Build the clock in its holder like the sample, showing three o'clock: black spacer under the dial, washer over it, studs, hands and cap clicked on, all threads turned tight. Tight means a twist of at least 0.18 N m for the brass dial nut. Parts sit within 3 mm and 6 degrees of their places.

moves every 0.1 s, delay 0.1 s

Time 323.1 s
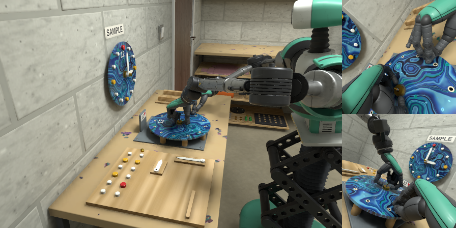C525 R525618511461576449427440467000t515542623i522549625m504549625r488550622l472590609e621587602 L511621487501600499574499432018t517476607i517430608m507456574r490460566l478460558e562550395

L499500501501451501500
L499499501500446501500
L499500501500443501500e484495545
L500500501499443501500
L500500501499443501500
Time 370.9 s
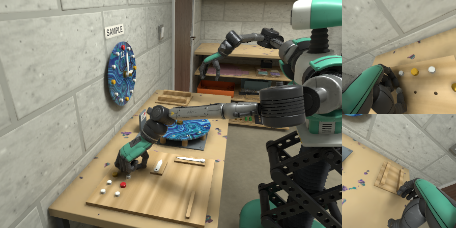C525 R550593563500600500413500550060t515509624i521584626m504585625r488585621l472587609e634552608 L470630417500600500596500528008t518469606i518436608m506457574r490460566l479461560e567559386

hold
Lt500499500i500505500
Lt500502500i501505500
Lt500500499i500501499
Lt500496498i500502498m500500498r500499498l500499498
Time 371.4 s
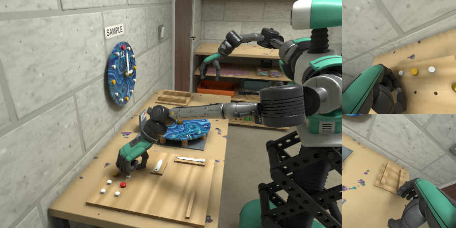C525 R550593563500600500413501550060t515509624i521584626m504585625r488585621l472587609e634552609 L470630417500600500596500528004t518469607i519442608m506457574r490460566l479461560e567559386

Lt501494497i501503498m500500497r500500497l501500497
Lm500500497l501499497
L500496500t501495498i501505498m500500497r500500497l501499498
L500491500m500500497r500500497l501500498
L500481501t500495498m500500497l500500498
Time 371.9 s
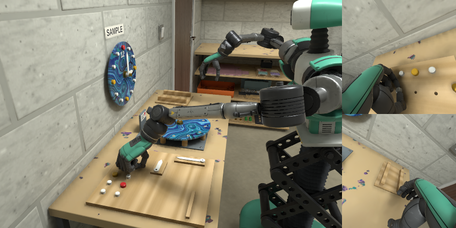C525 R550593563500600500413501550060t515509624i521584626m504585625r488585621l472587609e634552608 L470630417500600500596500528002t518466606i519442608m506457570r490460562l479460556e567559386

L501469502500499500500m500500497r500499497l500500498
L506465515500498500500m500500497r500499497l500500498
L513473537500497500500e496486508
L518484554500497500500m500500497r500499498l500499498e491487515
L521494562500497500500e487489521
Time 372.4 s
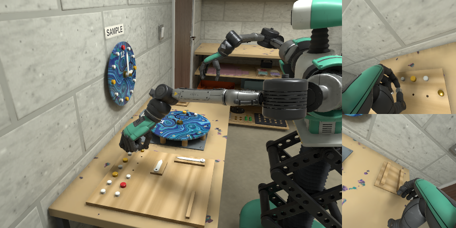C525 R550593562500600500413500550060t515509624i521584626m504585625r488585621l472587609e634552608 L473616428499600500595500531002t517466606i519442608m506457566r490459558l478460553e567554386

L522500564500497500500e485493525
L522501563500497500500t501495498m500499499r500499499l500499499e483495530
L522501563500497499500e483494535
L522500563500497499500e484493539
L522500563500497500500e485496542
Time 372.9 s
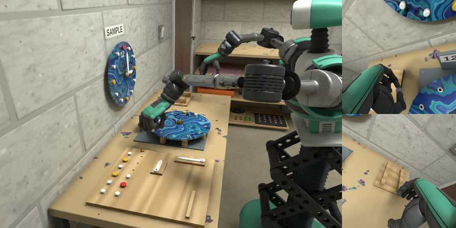C525 R550593562500600500413500550060t515509624i521584626m504585625r488585621l472587609e634552608 L485616461500600500593500537003t518466606i519442608m506456563r490458556l478458551e559550400

L522501563500497500500e487498545
L521501563501497500500e489499549
L522500563501497500500e492501552
L522501561500498499500e496503551
L521500559500498500500e500503552
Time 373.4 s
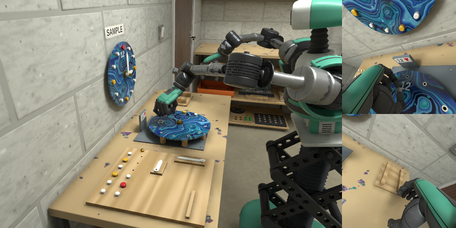C525 R550593563500600500413500550060t515509624i521584626m504585625r488585621l472587609e634552608 L497616495500600500591500542003t518466606i519442608m506456563r490458556l478458551e553549425

L517504548500498500500
L511509530
L505510513
L501506503
L500501500
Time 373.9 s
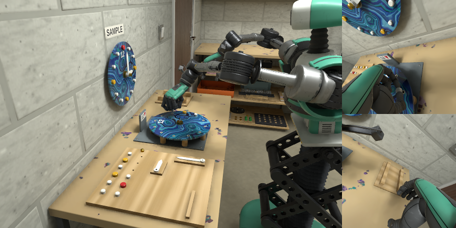C525 R550593563500600500413501550060t515509624i521584626m504585625r488585621l472587609e634552609 L503619513500600500590500544003t518466606i519442608m506456563r490458556l478458551e553552444

hold
hold
hold
hold
L500502500
L500505500500499500500
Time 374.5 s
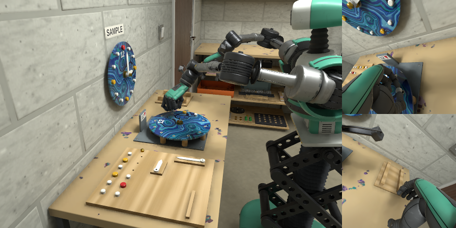C525 R550593563500600500413501550060t515509624i521584626m504585625r488585621l472587609e634552609 L503620513500600500590500544003t518466606i519442608m506456563r490458556l478458551e553552444

L500507500
L500507500
L500505500
hold
hold
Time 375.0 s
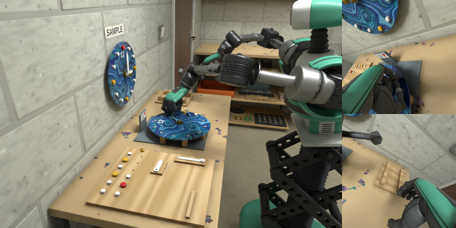C525 R550593563500600500413501550060t515509624i521584626m504585625r488585621l472587609e634552609 L503623513500600500590500544003t518466606i519442608m506456563r490458556l478458551e553554445

Lt501496499i501504498r500499500
Lt500499499i500501499
Lt500501500i500499500r500501500
Lt500502500r500501500
Lt500502500i500498500
Lt500503500i500497500
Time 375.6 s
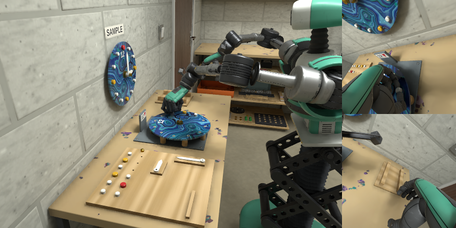C525 R550593563500600500413501550060t515509624i521584626m504585625r488585621l472587609e634552609 L503623513500600500590500544005t518468606i519441608m506456563r490458556l478458551e553554445

Lt500504500i500496500
Lt500502500i499496500m500501503r500501502l500501501
Lm500500506r500503503l501503503
L500499500i499499500m500501507r500501506l500501504
L500497499m500500506r500500504l500501503
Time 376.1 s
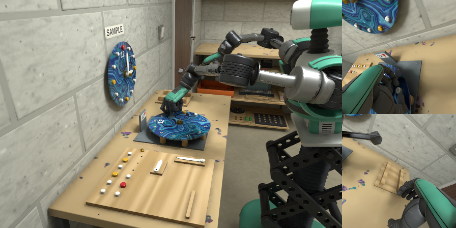C525 R550593563500600500413501550060t515509624i521584626m504585625r488585621l472587609e634552609 L503623513500600500590500545010t518471606i518436608m506456566r490460558l478460552e553554445

L499492499m500500505r500500503l500500502
L496488499r500500502l500500503
L491492497m500500502r500500502
L487500495r500500502l501500502
L492509497r500500503l501501502
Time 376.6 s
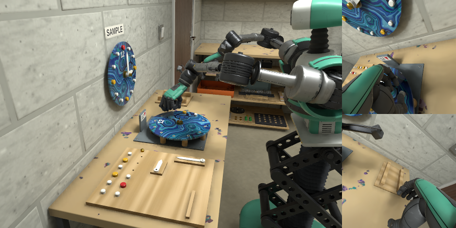C525 R550593563500600500413500550060t515509624i521584626m504585625r488585621l472587609e634552609 L501619512500600500590500545010t518471606i518435608m506457573r490460564l478460557e553553444

L500513499l501500501
L505515500t500500501l500500501
L505518500e500504502
L503517500t500503505
Lt499506507
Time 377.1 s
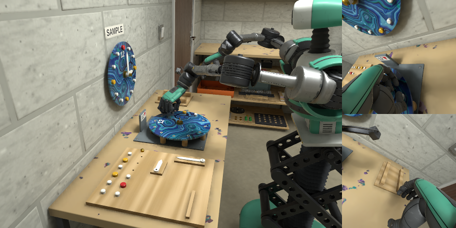C525 R551593563500600500413500550060t515509624i521584626m504585625r488585621l472587609e634552609 L500622512500600501590500545005t518466601i518435608m506457574r490460566l479461559e553554445

L500515498t500508508
Lt500510509
L500513497t500506508i500502500
L500503498t500504506i500502499r500500499
L499493495t500501504i501504498m500500497r500500497l501500498
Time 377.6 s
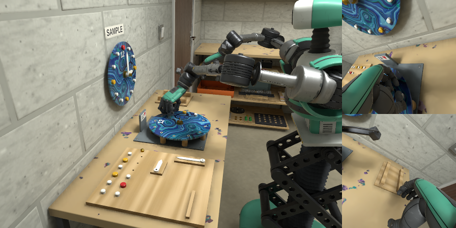C525 R550593563500600500413500550060t515509624i521584626m504585625r488585621l472587609e634552609 L500622512500600501590500545004t518466602i518436608m506457574r490460566l478461559e553554445

L494488480499501500500t500499502i501505498
L489486463500501501500t499503502i500499501m500500501r500500501l500500501
L485491448500501501500e499490455
L483497441500502500500e502491451
L481501438t500501500e505496449
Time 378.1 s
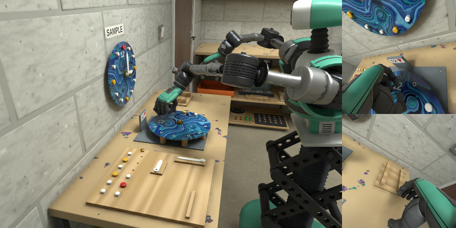C525 R550593562500600500413500550060t515509624i521584626m504585625r488585621l472587609e634552608 L495617494500600500590500543007t517469606i518437608m506457574r491460566l479461559e552551432

L480501438500501500500e508500450
L480501438500501500500e510501455
L481500439500502500500e513501457
L482501438e514504460
L481501438499501500500e515505464
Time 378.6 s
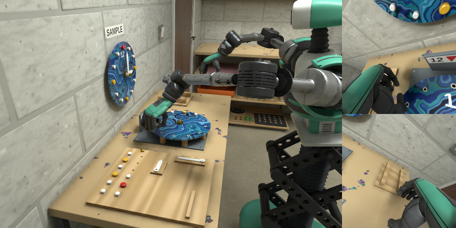C525 R550593563500600500413501550060t515509624i521584626m504585625r488585621l472587609e634552608 L484618462500600501592500540008t517470606i518437608m506457574r490460566l479461560e557550406

L480501438499501500500e516504468
L481500439500502500500
L482501438
L481502438500501500500
L481503439500501500500e510507484
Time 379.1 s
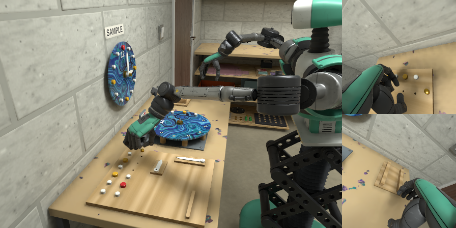C525 R550593563500600500413500550060t515509624i521584626m504585625r488585621l472587609e634551608 L474618429500600500593500538008t517470606i518437608m506457574r490460566l479461560e565553389

L483507443500501500500e508507488
L488518461e503507495
L494528481e499510500
L498526494499500501500e497510502
L500517499e497506502
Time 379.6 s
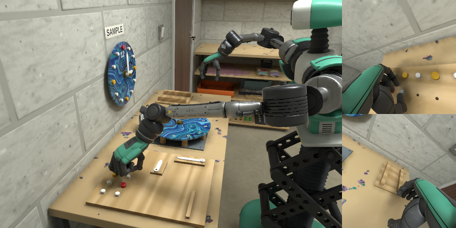C525 R550593562500600500413500550060t515509624i521584626m504585625r488585621l472587609e634552608 L468627408501600500593499537008t517470606i518437608m506457574r490460566l479461560e568558385

L500508501
hold
hold
hold
Lt500495500i500505500
hold
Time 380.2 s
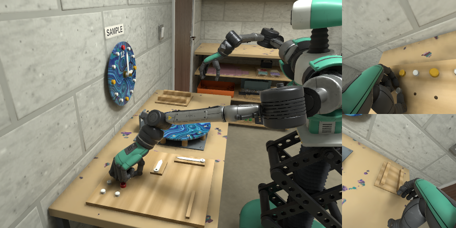C525 R550593563500600500413501550060t515509624i521584626m504585625r488585621l472587609e634552608 L467631408500600500593500537008t517469606i518437608m506457574r490460566l479461560e567559385

L501499500i500505500
Lt500503500
Lt500500499i500502499r500500499l500500499
Lt501497497i501504497m500500497r500500497l500500497
Lt501494497l501500497
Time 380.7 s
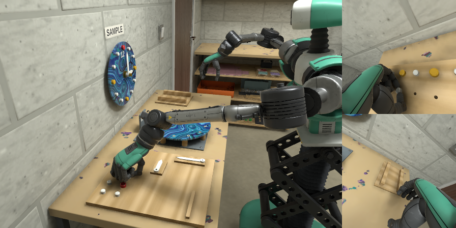C525 R550593563500600500413501550060t515509624i521584626m504585625r488585621l472587609e634552608 L468630408500600500593500537004t517468606i518441608m506457574r491460566l478461559e567559385

Li501505498m500500497r500500497
L500497500m500500497r500500497l501499498
L500492500m500500497l501500498
L500482501t500495498m500500497r500500497l500500498
L501470501t500497499i501504499m500500497l500500498
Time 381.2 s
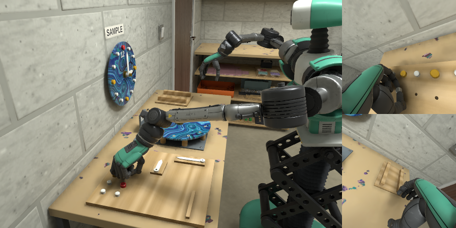C525 R550593563500600500413501550060t515509624i521584626m504585625r488585621l472587609e634552608 L468628408500600500593500537002t518466606i519442608m506457568r491460561l479460555e567559385

L509466511t500498499i500503499m500500497r499499498
L522472527m500499498l500499499
L533482542m500499500r499498499e508489493
L538492548t500497499i501504498e504490497
L540499551m500500499r500499499l500499499e500494501
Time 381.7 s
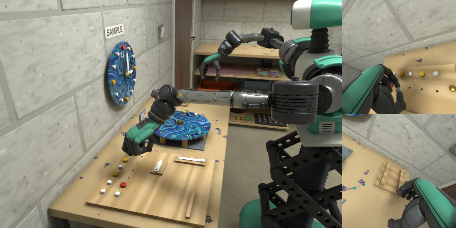C525 R550593563500600500413501550060t515509624i521584626m504585625r488585621l472587609e634552608 L478615421499600500593501537003t518466606i518442608m506456565r490459558l479459553e571554381

L540501552t500496498i501505497r500499498e497495505
L540500552t501495498m500499498l500499499e493494509
L541500552l500500499e490493514
L541502552r500499499e487493518
L540501552t500495498m500500499e485492522
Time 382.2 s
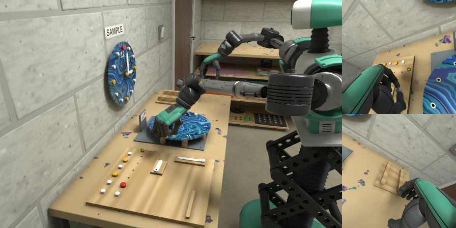C525 R550593563500600500413501550060t515509624i521584626m504585625r488585621l472587609e634552608 L499615448500600500593500537003t518466606i518442608m506455563r490458557l478458552e569551385

L540501552e483492527
L540501552501500500500e483491531
L541501551e482493537
L541500551e483494541
L540501550e484494545
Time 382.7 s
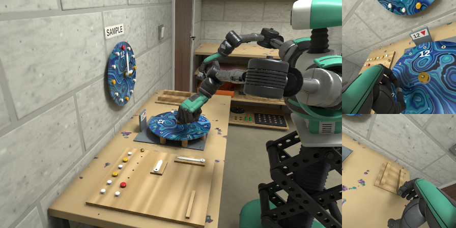C525 R550593563500600500413501550060t515509624i521584626m504585625r488585621l472587609e634552608 L521616475499600500593501537003t518466606i518442608m507455563r490457556l478458551e560547400

L538501548e487496546
L530503538e491499539
L519509523
L508510511
hold
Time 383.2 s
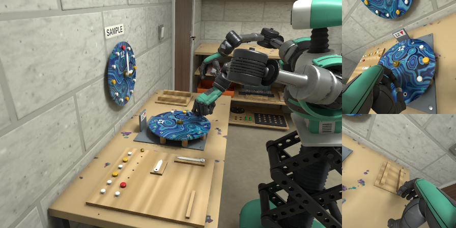C525 R550593563500600500413501550060t515509624i521584626m504585625r488585621l472587609e634552608 L536618494500600500593500537003t518466606i518442608m507455563r490457556l478458551e554546421

L500501500
hold
L501499500500501500500
hold
hold
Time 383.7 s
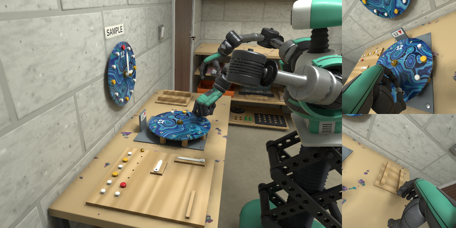C525 R550593563500600500413501550060t515509624i521584626m504585625r488585621l472587609e634552608 L536619495500600500593500536003t518466606i518442608m507455563r490457556l478458551e554546422

L500504499497500502500
L501508499494500503500
L502509500495500503500
L501507500
L500505500
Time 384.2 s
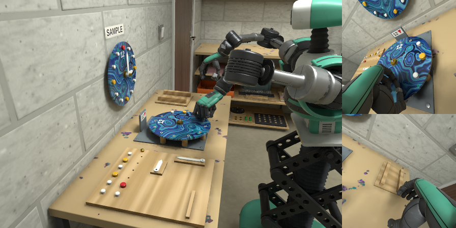C525 R550593563500600500413501550060t515509624i521584626m504585625r488585621l472587609e634552608 L536622494496600494593505536003t518466606i518442608m507455563r490457556l478458551e553547426

hold
hold
Lt501496498i501504498
Lt500498499i500503499
Lt500499500i500501500
Lt500501500i500499500
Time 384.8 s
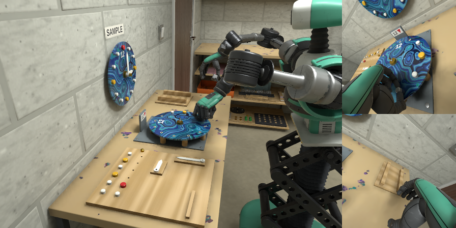C525 R550593563500600500413501550060t515509624i521584626m504585625r488585621l472587609e634552608 L536623494496600494593506536003t518466606i518442608m507455563r490457556l478458551e553548426

Lt500502500
Lt500502500i500498500
Lt500503500i500498500
L501499500t500504500i500496500
hold
L500499500t500501500m500501502r500501501l500501501
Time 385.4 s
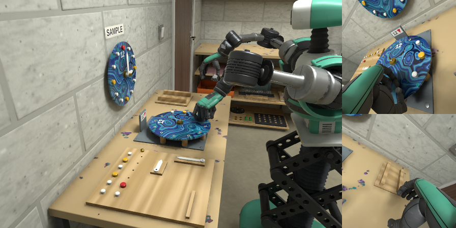C525 R550593563500600500413501550060t515509624i521584626m504585625r488585621l472587609e634552608 L536623494496600494593505536009t518470606i518438608m507455563r490457556l478458551e553548426

Lt500499500i499499500m500501506r500500503l501501504
Lr500502505l500501503
Lm500500506r500501503l501502503
L500498500m500500506r500503504l501502503
L499492499r500502504l501501503
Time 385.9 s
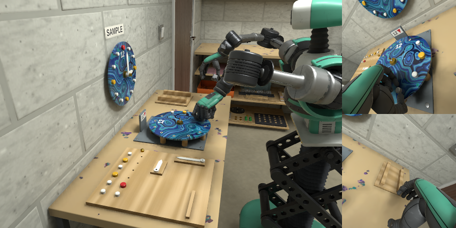C525 R550593563500600500413501550060t515509624i521584626m504585625r488585621l472587609e634552608 L536623494496600494593506536010t518471606i518436608m507456569r490459561l478460555e553548426

L497488499501500499500
L491492497503500498500m500500501r500500502l500500502
L486500495505500497500
L490508496504500497500r500499501
L499512499502500499500r500499501l500499501e499505498
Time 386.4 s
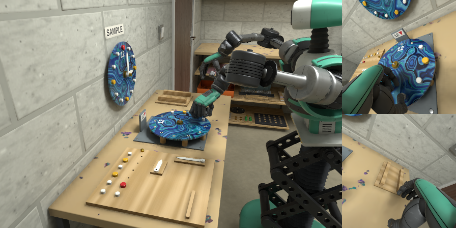C525 R550593563500600500413500550060t515509624i521584626m504585625r488585621l472587609e634552608 L533620493499600498593502536010t518471606i518436608m507456574r490461565l479462559e553547422

L505515500e499503504
L506518500t500502503
L504517499
Lt501507508
Lt501509510
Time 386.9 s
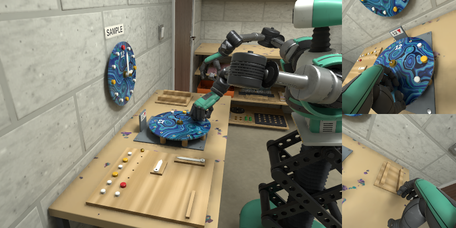C525 R551593563500600500413500550060t515509624i521584626m504585625r488585621l472587609e634551608 L534623494499600501593500536004t517464599i518436608m507456574r490460566l478461560e553548421

Lt501511511
L501512498t501513512i500499500
L501504498t501515512
L499494496t501516512
L492489485t500517510
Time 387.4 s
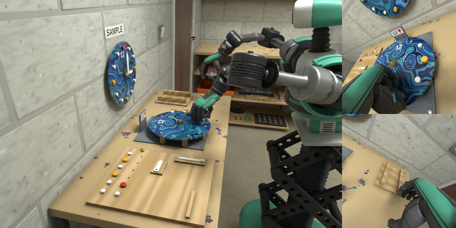C525 R550593563500600500413500550060t515509624i521584626m504585625r488585621l472587609e634551608 L533622493500600501593500536005t518466603i518435608m507456574r490460566l478461560e553548421

L483488472t500513506
L473492459500501501500t499503500e511496459
L466497452500502500500t499492495e515500454
L463500448t499490494e518505454
L462500448500501500500e519507458
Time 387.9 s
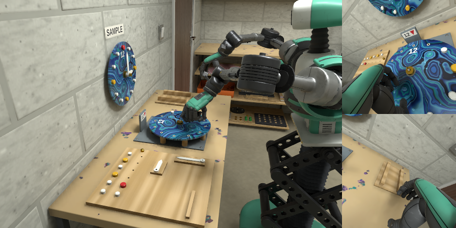C525 R550593563500600500413501550060t515509624i521584626m504585625r488585621l472587609e634552609 L523618477500600500594499535018t518479611i518435608m507456574r490460566l478461560e558547404

L463501449e520508462
L464501449499501501500e519507469
L464501449499502501500
L463500449
L464501449500501500500
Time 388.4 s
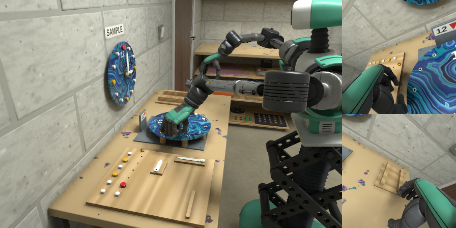C525 R550593563500600500413501550060t515509624i521584626m504585625r488585621l472587609e634552609 L503618450500600500595500532011t517472607i518435608m507456574r490460566l478461560e568551385

L464501449500501500500e510506487
L464501449500501500500e508504491
L464501450e506504494
L464501450500501500500e500505499
L464501450500502500500e497504502
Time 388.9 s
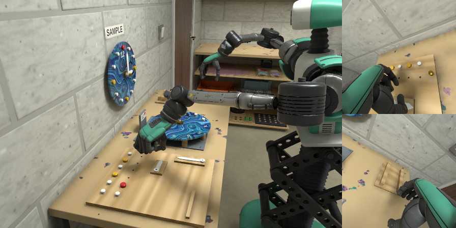C525 R550593563500600500413500550060t515509624i521584626m504585625r488585621l472587609e634552608 L483619423501600500595499530011t517472607i518435608m507456574r490460566l478461560e574554379

L465504451e493505506
L467508454499501501500e491506509
L477518470e491509509
L490528487e492511507
L497526497e495507505
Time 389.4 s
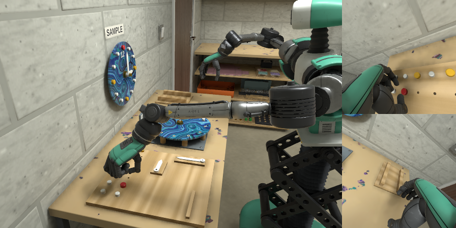C525 R550593562500600500413500550060t515509624i521584626m504585625r488585621l472587609e634552608 L466622399501600500596500528011t517472607i518435608m507456574r490460566l478461560e570557382

L499516500
L500508501
hold
hold
hold
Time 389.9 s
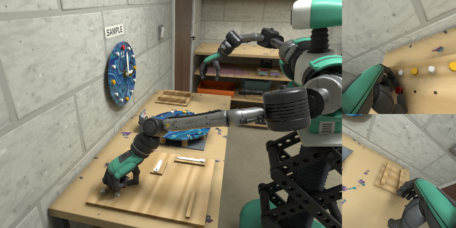C525 R550593563500600500413500550060t515509624i521584626m504585625r488585621l472587609e634552608 L465630398500600500596500528011t517472607i518435608m507456574r490460566l478461560e568560383

hold
Lt500498500i500505500
hold
Lt500498500i500499500
Lt500497500i500497500
Lt500500499i500503499
Lt501498498i501507498m500500498r500500498l501500498
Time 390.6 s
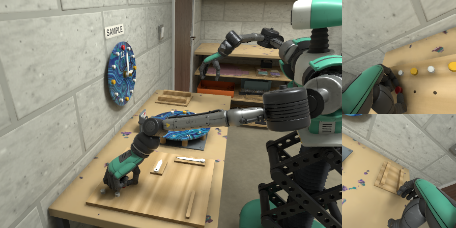C525 R550593563500600500413501550060t515509624i521584626m504585625r488585621l472587609e634552608 L465630398500600500596500528008t517469607i518436608m507456574r490460566l478461560e568560383

Lt501497498i501507498m500500497r500500497l501500497
Lm500500497r500500497
L500496500t500495498i501505498m500500497r500500497l501500497
L501491500t500495498m500500497r500500497
L501482501500498500500i501506498m500500497r500500497l500500498
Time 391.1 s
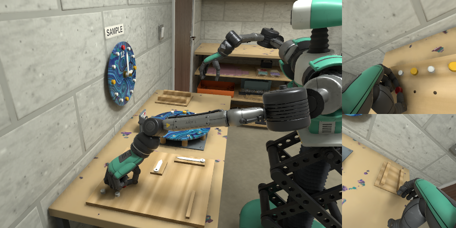C525 R550593563500600500413501550060t515509624i521584626m504585625r488585621l472587609e634552608 L465630398500600500596500528006t518468606i518440608m507456570r490460562l479461556e569560383

L500471501500496500500m500500497r500500497l500500498
L503468514500493500500
L508473535500491500500m500500497r500499497l500499498
L511482553500490500500e491485514
L512492561500489500500
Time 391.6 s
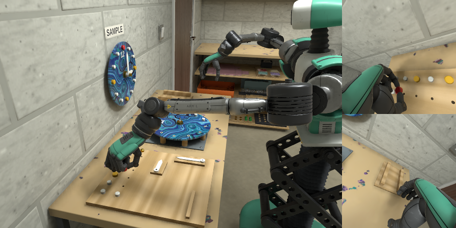C525 R550593562500600500413500550060t515509624i521584626m504585625r488585621l472587609e634552608 L467617405500600500593500537005t518468606i518440608m507456566r491460558l479460553e569555384

L512499564500489500500m500499498r499499499l500499499
L513502564500489499500e481493532
L513501563500489500500e480492538
L514500563500489500500r500498499l500499499e482494540
L514499564500490500500e483497544
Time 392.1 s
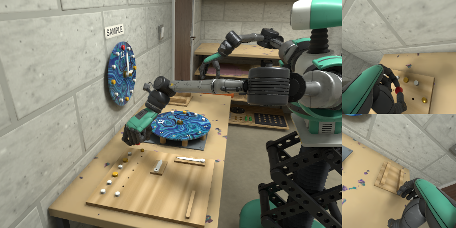C525 R550593563501600500413501550060t515509624i521584626m504585625r488585621l472587609e634552608 L473616438500600500584500555006t518468606i518440608m507455563r490458557l478459552e560550398

L514502564500490499500e484501549
L513501564500490500500e487501553
L513501563500489500500e491505555
L513500561501489500500e494508557
L513501559501490499500e499509559
